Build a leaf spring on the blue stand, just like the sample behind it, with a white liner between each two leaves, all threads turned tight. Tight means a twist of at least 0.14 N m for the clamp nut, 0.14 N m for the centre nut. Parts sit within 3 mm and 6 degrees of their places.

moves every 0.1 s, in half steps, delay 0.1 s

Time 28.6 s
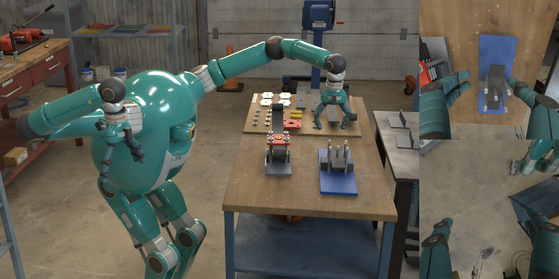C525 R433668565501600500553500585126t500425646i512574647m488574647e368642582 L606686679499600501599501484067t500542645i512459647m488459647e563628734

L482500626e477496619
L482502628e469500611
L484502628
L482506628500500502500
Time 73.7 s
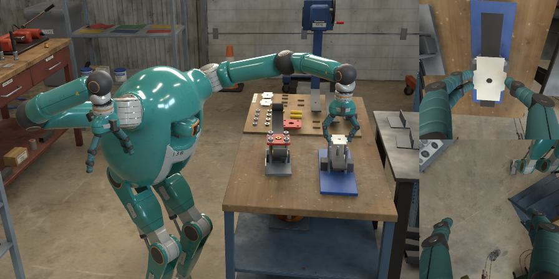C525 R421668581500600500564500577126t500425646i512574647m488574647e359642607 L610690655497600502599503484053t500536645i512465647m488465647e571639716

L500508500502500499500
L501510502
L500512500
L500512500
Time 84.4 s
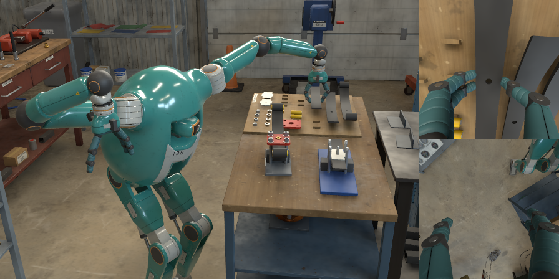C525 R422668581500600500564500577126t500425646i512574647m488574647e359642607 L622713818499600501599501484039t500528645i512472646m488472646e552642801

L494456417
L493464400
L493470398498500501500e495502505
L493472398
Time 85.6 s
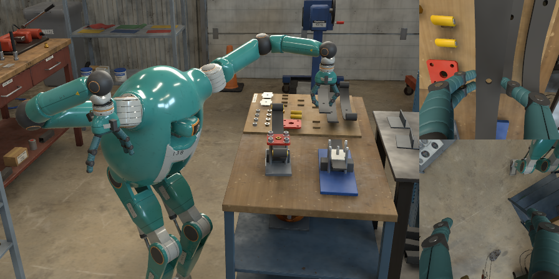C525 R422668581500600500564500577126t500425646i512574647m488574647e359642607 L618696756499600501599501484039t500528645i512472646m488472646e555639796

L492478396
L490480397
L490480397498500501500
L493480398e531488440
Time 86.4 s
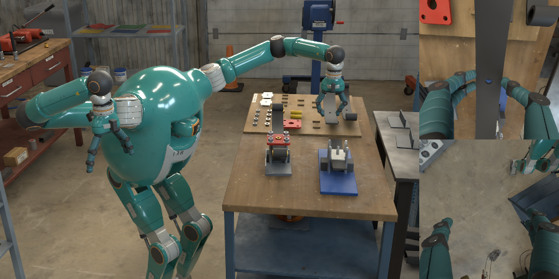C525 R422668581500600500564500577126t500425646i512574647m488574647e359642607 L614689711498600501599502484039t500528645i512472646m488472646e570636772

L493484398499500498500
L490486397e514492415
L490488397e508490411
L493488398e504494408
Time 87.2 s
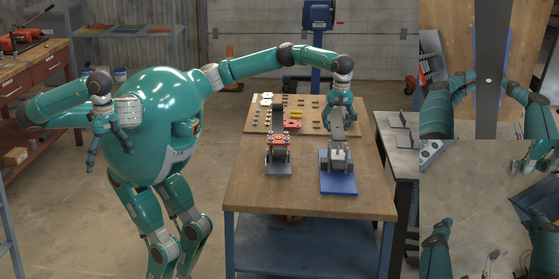C525 R422668581500600500564500577126t500425646i512574647m488574647e359642607 L611686667498600501599502484039t500528645i512472646m488472646e574635732

L495512437
L498518463
L498516484
L499508496
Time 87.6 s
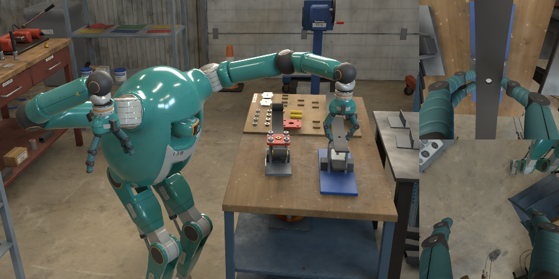C525 R422668581500600500564500577126t500425646i512574647m488574647e359642607 L610690655498600501599502484039t500528645i512472646m488472646e571638717

hold
hold
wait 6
L498496501
L496496501502500499500
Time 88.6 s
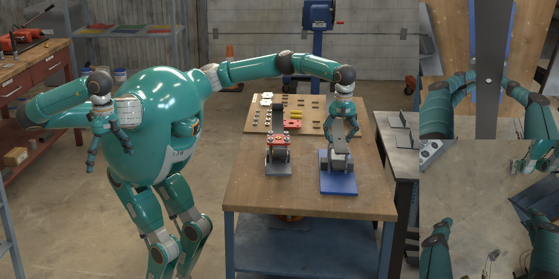C525 R422668581500600500564500577126t500425646i512574647m488574647e359642607 L610691655499600501599502484039t500528645i512472646m488472646e572639717

L494498500
L496502499
L498504501
L500506500
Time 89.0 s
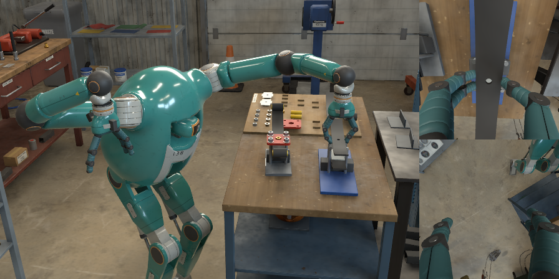C525 R422668581500600500564500577126t500425646i512574647m488574647e359642607 L609691655499600502599501484039t500528645i512472646m488472646e572639717

L500506500
L500506500
L498506501
L498506501
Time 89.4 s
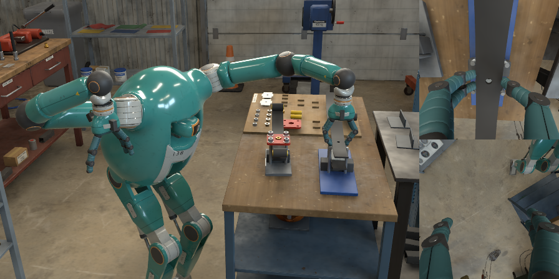C525 R422668581500600500564500577126t500425646i512574647m488574647e359642607 L609694655499600502599501484039t500528645i512472646m488472646e572640718

L500506500
L500506500
L498506501
L498506501
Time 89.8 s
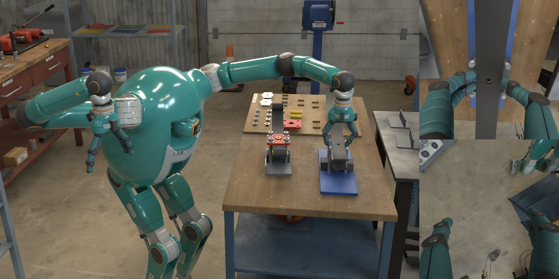C525 R422668581500600500564500577126t500425646i512574647m488574647e359642607 L609696655499600502599502484039t500528645i512472646m488472646e572641718

L498506501
L500506500
L500506500
L498506501
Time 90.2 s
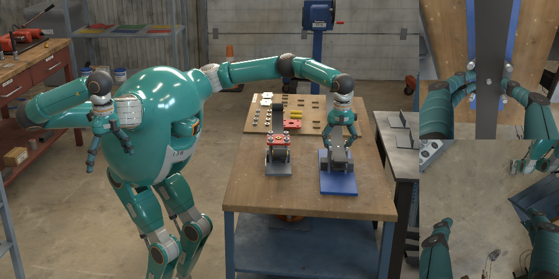C525 R422668581500600500564500577126t500425646i512574647m488574647e359642607 L610699655499600501599501484039t500528645i512472646m488472646e573642718

L498506501
L498510501
L500492500
hold
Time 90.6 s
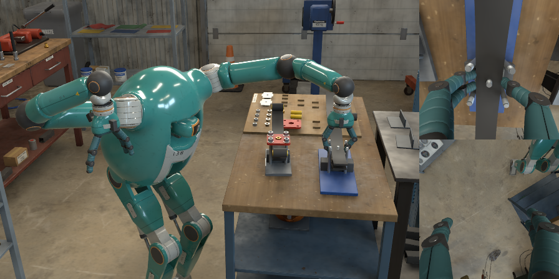C525 R422668581500600500564500577126t500425646i512574647m488574647e359642607 L609701655499600502599502484039t500528645i512472646m488472646e573643718

hold
hold
hold
hold
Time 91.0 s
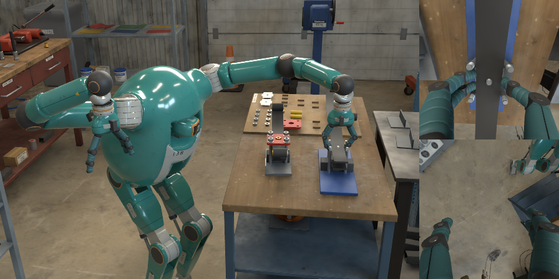C525 R422668581500600500564500577126t500425646i512574647m488574647e359642607 L609699655499600502599502484039t500528645i512472646m488472646e573642718

hold
hold
L501498502501500498500
L501502502
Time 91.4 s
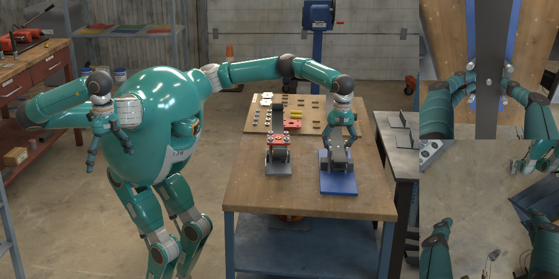C525 R422668581500600500564500577126t500425646i512574647m488574647e359642607 L610699655499600502599501484039t500528645i512472646m488472646e573642718

L501504502
L499506502
L499508502
L501508502
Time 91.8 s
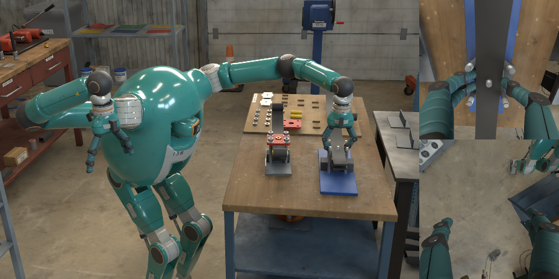C525 R422668581500600500564500577126t500425646i512574647m488574647e359642607 L609701655500600502599501484039t500528645i512472646m488472646e573643718

L501506502
L501506502
L499508502
L501510502
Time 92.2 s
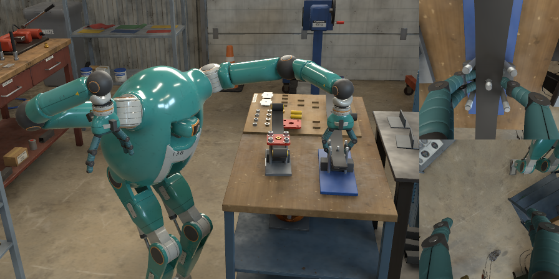C525 R421668581500600500564500577126t500425646i512574647m488574647e359642607 L610703655500600502599501484039t500528645i512472646m488472646e573644718

L501496502
hold
hold
hold
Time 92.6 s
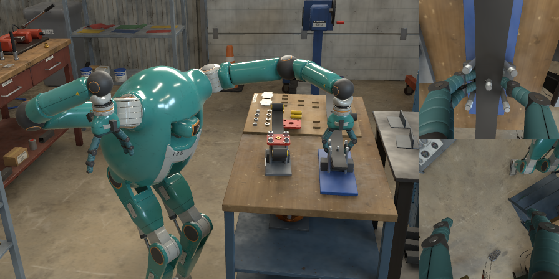C525 R422668581500600500564500577126t500425646i512574647m488574647e359642607 L610703655499600502599501484039t500528645i512472646m488472646e573644718

hold
hold
L501500502t500486496i500512497m500512497
Lt500501500i500501500m500501500
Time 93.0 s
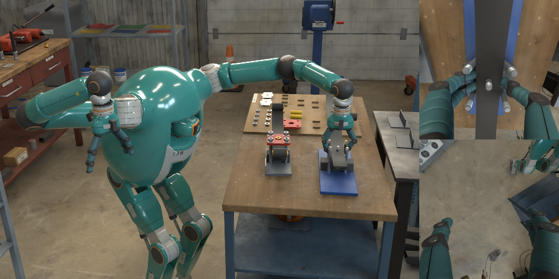C525 R422668581500600500564500577126t500425646i512574647m488574647e359642607 L610703655500600502599501484039t500528645i512472646m488472646e573644718

Lt500501500i500499500m500499500
Lt500502500i500497500m500497500
Lt500503500i500496500m500496500
Lt500504500i500496500m500496500
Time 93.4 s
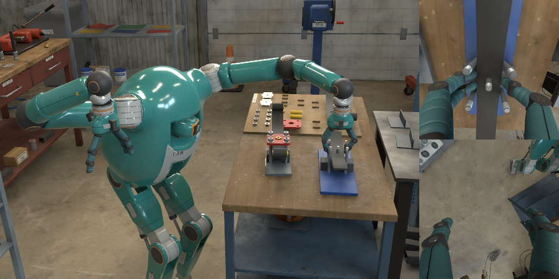C525 R421668581500600500564500577126t500425646i512574647m488574647e359642607 L610702655500600502599501484043t500530645i512470646m488470646e573644719

Lt500504500
hold
hold
Li500499500
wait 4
L499500498
hold
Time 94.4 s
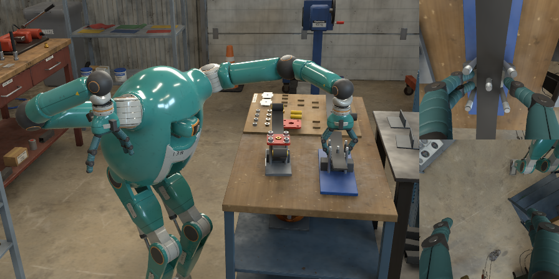C525 R421668581500600500564500577126t500425646i512574647m488574647e359642607 L610703655500600502599501484051t500534645i512466646m488467646e573644719

hold
hold
L500474500
L500448500
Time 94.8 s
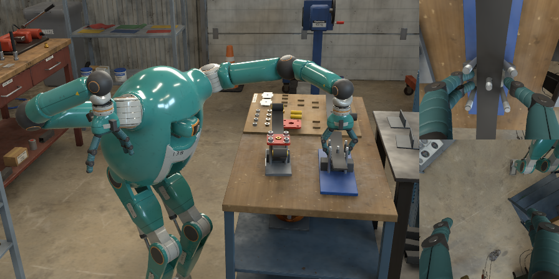C525 R421668581500600500564500577126t500425646i512574647m488574647e359642607 L610702655500600502599501484051t500534645i512466646m488467646e573644718

L500432500
L500432500
L500446500
L500464500
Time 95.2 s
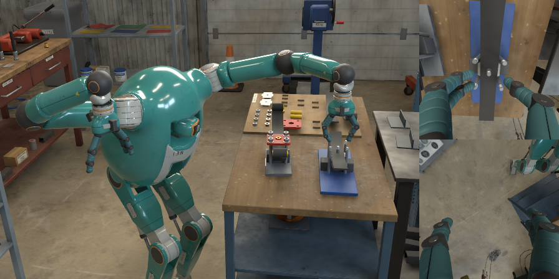C525 R421668581500600500564500577126t500425646i512574647m488574647e359642607 L609688655500600502599500484051t500534645i512466646m488467646e571638717

L500480500
hold
hold
hold
B500500504
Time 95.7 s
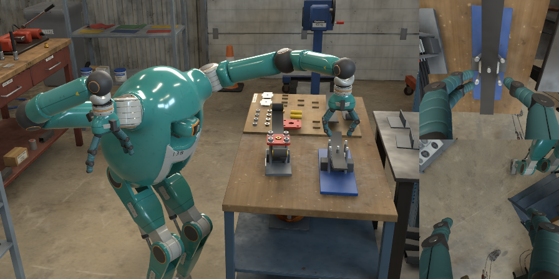C525 R421668581500600500564500577126t500425646i512574647m488574647e359642607 L609684655500600502599501484051t500534645i512466646m488467646e570636716

B500500516
B500500532
B500500547
B500500558
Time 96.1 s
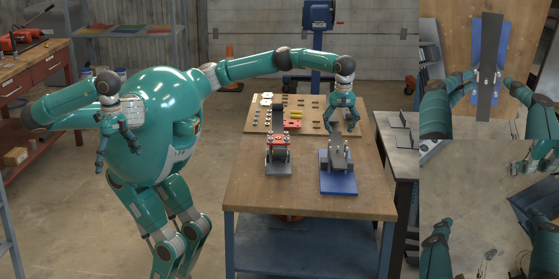C525 R430668580501600500558500581126t500425646i512574647m488574647e364642603 L613684666500600502600500490051t500534645i512466646m488467646e570636722

B500499565
B500499567
B500500564
B500500557
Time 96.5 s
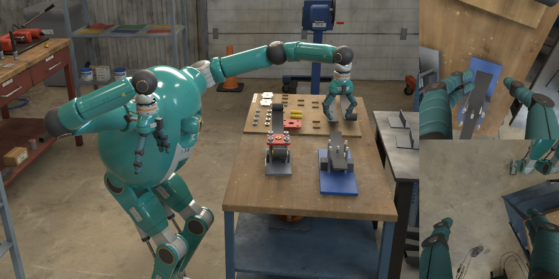C525 R456668580500600500541500591126t500425646i512574647m488574647e386642590 L619684700499600502600500510051t500534645i512466646m488467646e566636746

B500500546
L500500500 B500500531
B500500514
hold
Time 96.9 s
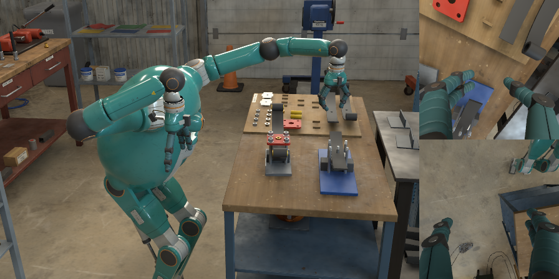C525 R472668582500600500530500595126t500425646i512574647m488574647e404642583 L619685722499600502598501522051t500534645i512466646m488467646e560636763

hold
L491502525500502500500t500507500i500493500m500493500 B500500501
L480504552500504500500t500508500i500492500m500492500
L470504581498506500500
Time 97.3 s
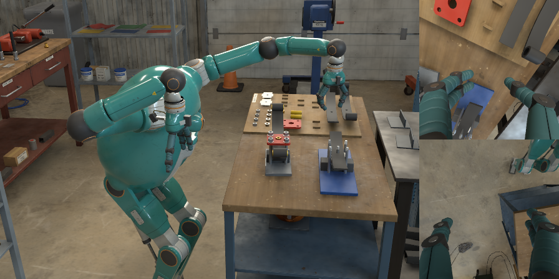C525 R473668582500600500530500596126t500425646i512574647m488574647e405642583 L617685725499600502598500521057t500538645i512463646m488464646e559636766

L462506598498508502500
L459508610500508502500
L456508614500510502500
L456508616500510502500
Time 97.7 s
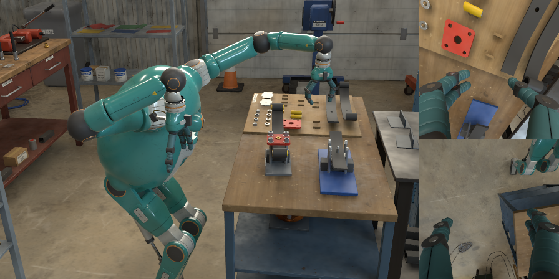C525 R473668582501600500530500596126t500425646i512574647m488574647e405642583 L609686747499600501599500515066t500542645i512459646m488459646e553635790

L456510616500510502500
L456510616500510502500
L456510616500510502500
L454512617500510502500
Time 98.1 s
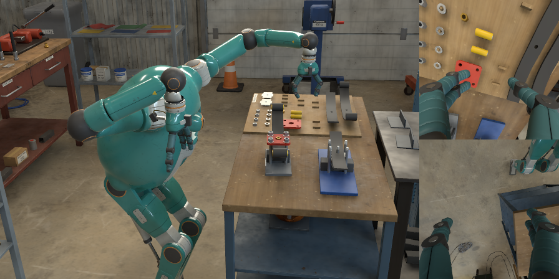C525 R473668582501600500530500596126t500425646i512574647m488574647e405642583 L599689772499600501600501508066t500542645i512459646m488459646e541637811

L456512616500510502500
L456512616500508502500
L456512616500508502500
L456514616502510500500
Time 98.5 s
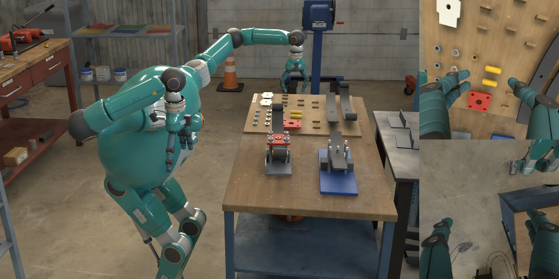C525 R473668582501600500530500596126t500425646i512574647m488574647e405642583 L590691798499600500600501501066t500542645i512459646m488459646e525638826

L456516616502510500500
L454518615500510500500e434508530
L454520615500510502500e441510525
L456520614500510502500e447510520
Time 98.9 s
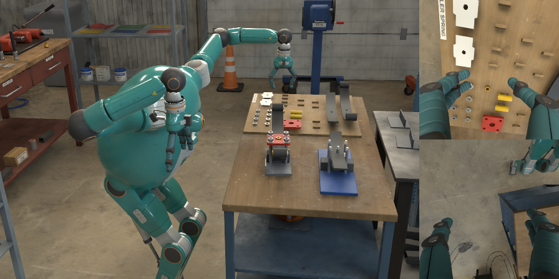C525 R473668582500600500530500596126t500425646i512574647m488574647e405642583 L580695823499600500600501493066t500542645i512459646m488459646e509640834

L457522612500508500500
L460526602502508500500
L465528591502508500500
L473528571502506500500
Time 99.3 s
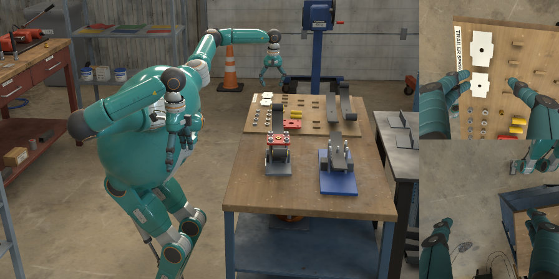C525 R473668582501600500530500596126t500425646i512574647m488574647e405642583 L571701846498600500599502486066t500542645i512459646m488459646e499641838

L478528554500504500500
L486526533500504500500
L494522519
hold
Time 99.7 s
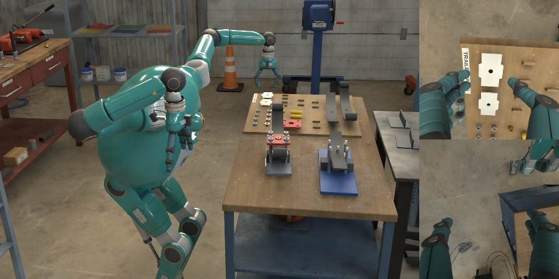C525 R473668582501600500530500596126t500425646i512574647m488574647e405642583 L567707856498600500599502483066t500542645i512459646m488459646e496641839

L500502500
hold
L500500500
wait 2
L502518496500498500500
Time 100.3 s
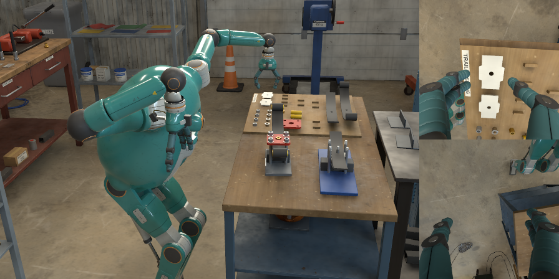C525 R473668582500600500530500596126t500425646i512574647m488574647e405642583 L567707857498600500599502483066t500542645i512459646m488459646e496641838

L507536495e510506499
L506542497e512508499
L504536498e508504499
L500528500e506500499
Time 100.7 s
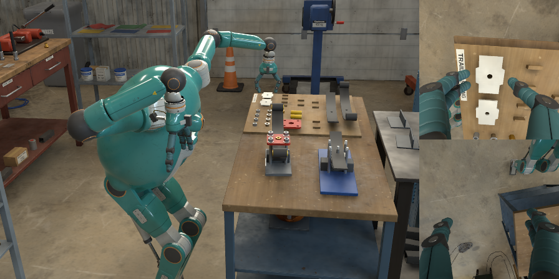C525 R473668582500600500530500596126t500425646i512574647m488574647e405642583 L568714856498600500599502484066t500542645i512459646m488459646e498642838

L498518500e502502500
L500508500
L500502500
hold
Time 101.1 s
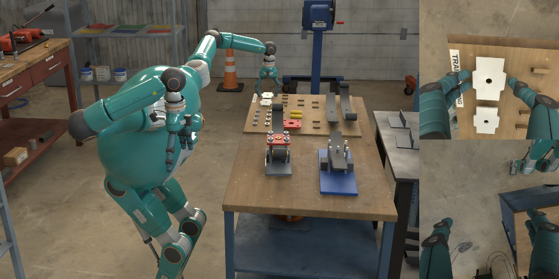C525 R473668582501600500530500596126t500425646i512574647m488574647e405642583 L568718856498600500599502484066t500542645i512459646m488459646e499642838

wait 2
Lt500495500i500505500m500505500
hold
Lt500495500i500505500m500505500
Lt500495500i500505500m500505500
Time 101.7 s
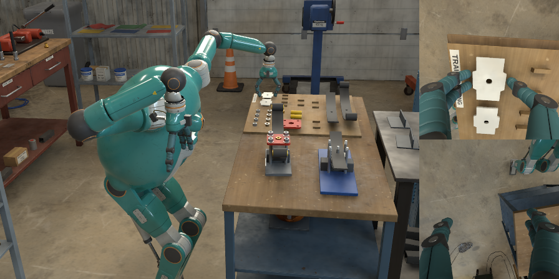C525 R473668582500600500530500596126t500425646i512574647m488574647e405642583 L568718856498600500599502484060t500539645i512462646m488462646e499642838

Lt500495500i500505500m500505500
Lt500501500i500501500m500500501
Lt500496500i500502500m500502500
Lt500491498i500505499m500506499
Lt500488498i500508499m500509498
hold
Lt500489498i500509499m500510499
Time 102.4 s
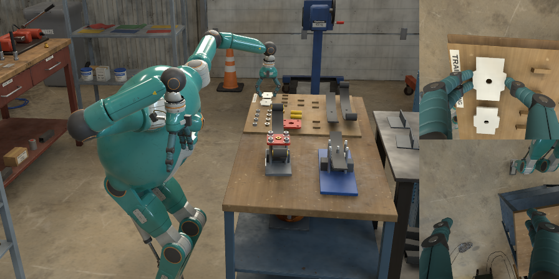C525 R473668582500600500530500596126t500425646i512574647m488574647e405642583 L568718856498600500599502484054t500536645i512465646m488465646e499642838

Lm500509499
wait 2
L500482500
L500462498
L500452500
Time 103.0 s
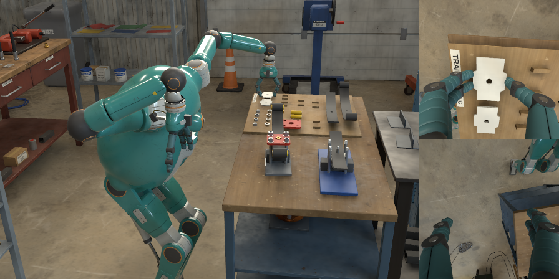C525 R473668582500600500530500596126t500425646i512574647m488574647e405642583 L568716856498600500599502484054t500536645i512465646m488465646e498642838

L500454500
L502464500
L502474500
L500486498
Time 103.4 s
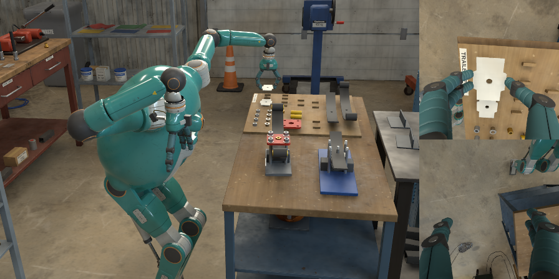C525 R473668582500600500530500596126t500425646i512574647m488574647e405642583 L568707856498600500599502484053t500536645i512465646m488465646e497641838

hold
L500500500
hold
hold
hold
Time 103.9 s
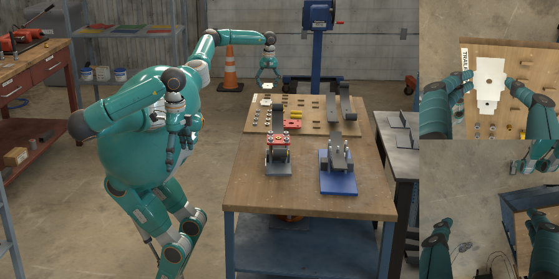C525 R473668582500600500530500596126t500425646i512574647m488574647e405642583 L568705856498600500599502484053t500536645i512465646m488465646e497641838

B500500496
B500500486
B500500472
B500500458
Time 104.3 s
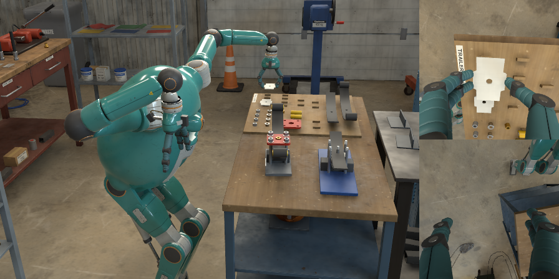C525 R469668582500600500532500595126t500425646i512574647m488574647e403642583 L572705852498600500598502481053t500536645i512465646m488465646e499641837

B499499447
B499499437
B499500431
B500500428
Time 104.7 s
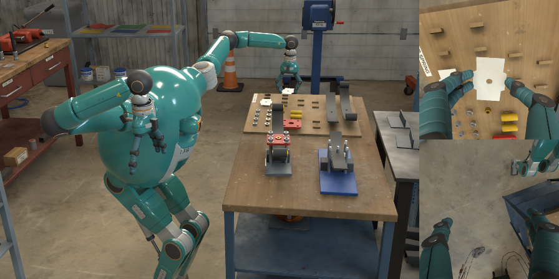C525 R446668579501600500548500588126t500425646i512574647m488574647e383642591 L594705828498600501594502465053t500536645i512465646m488465646e517641827

B500500429
B500499433
B499499440
B499500449
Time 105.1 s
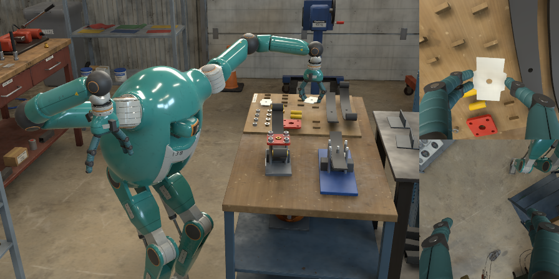C525 R418668581501600500565500576126t500425646i512574647m488574647e359642606 L615705794498600501584502446053t500536645i512465646m488465646e540641809

B500500461
B500500474
B500500489
hold
